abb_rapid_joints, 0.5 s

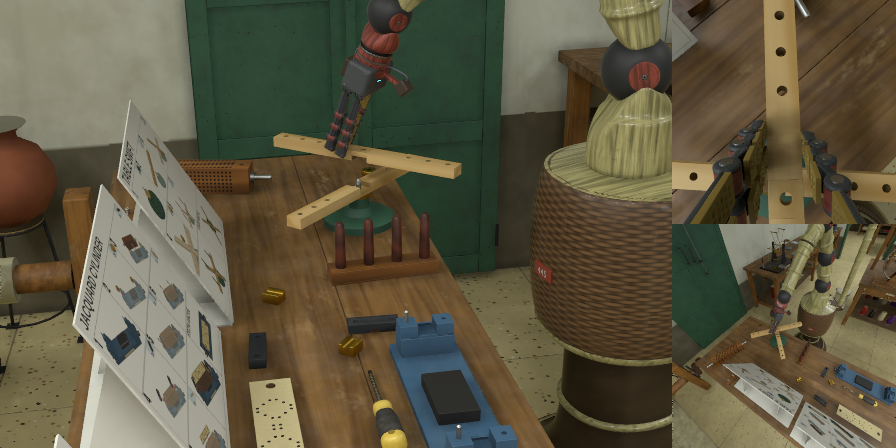R joints 23 12 8 123 -31 19 55, 510 -251 937, 24 -29 -93, -77 -64 0, 31. Torso joints 156. Base. Camera 1078 1467 1536, -28 -88 -39, -95 32 -3
MoveAbsJ [22.7,11.8,8.5,122.9,-31.2,19.3,55.2], vmax, fine, tool0;
g_MoveTo 31.2;
Set_torso [155.7];
Set_base [0.0,0.0,0.0];

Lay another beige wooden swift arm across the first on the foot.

MoveAbsJ [18.2,10.7,12.5,123.1,-38.6,20.1,71.7], vmax, fine, tool0;
g_MoveTo 15.3;
Set_base [0.1,0.0,0.0];
